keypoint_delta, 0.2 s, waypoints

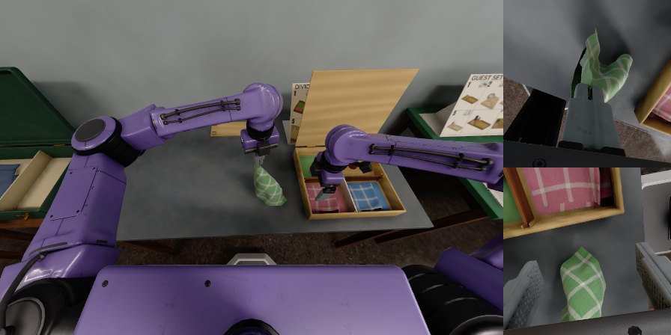R 221 510 259, 0 100 0, 1 0 -100, 92. L 21 441 313, 0 100 0, 96 0 27, 2. Base. Head 0 57. Camera 711, 0 84 54, 100 0 0

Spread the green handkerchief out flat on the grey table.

R500500500 L461549499496500499505500501 B500500500 E500500
